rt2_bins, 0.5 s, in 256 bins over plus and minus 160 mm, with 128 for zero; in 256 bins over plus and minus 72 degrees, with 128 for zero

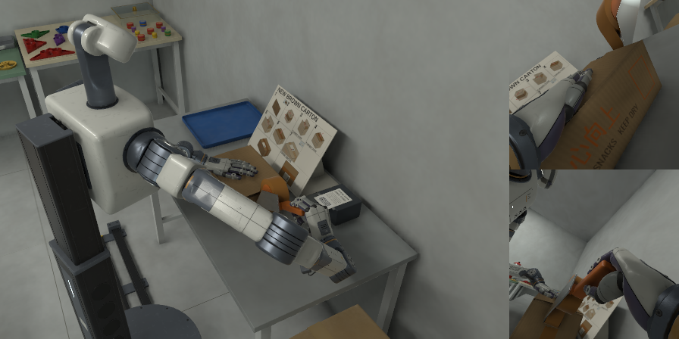R 414 -364 225, 20 96 -20, 13 18 98, 17, tips 17 26 124, 23 59 125, 8 58 125, -10 43 56, -22 42 51. L 474 -4 67, 26 -37 -89, -59 67 -45, 28, tips 52 -106 74, 27 -144 96, 4 -153 101, -18 -145 97, -40 -123 85. Base. Camera -411 -1052 1154, 56 58 -59, 73 -69 0

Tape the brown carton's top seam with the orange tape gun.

0 130 135 130 137 125 127 248 127 128 128 128 128 128 128 128 128 128 128 128 128 128 128 128 128 128 128 128 128 221 128 128 128 128 128 129 128 129 129 128 128 128 127 129 129 128 128 128
